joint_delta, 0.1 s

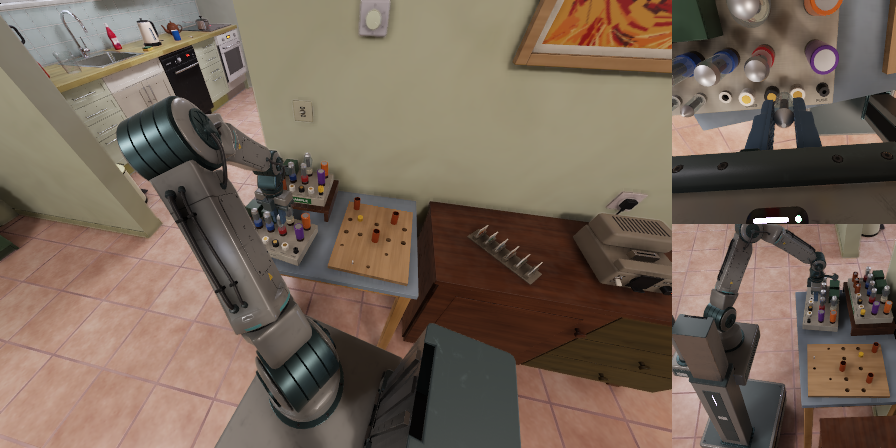R joints 23 35 -38 107 28 48 13, 368 -381 171, 0 0 -100, -100 -5 0, 18. Torso joints 541. Base. Head -67 47. Camera -44 77 772, 27 -63 -73, -92 -40 0

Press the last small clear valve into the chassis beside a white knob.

R462535516456512509559482 B500500500 E500500
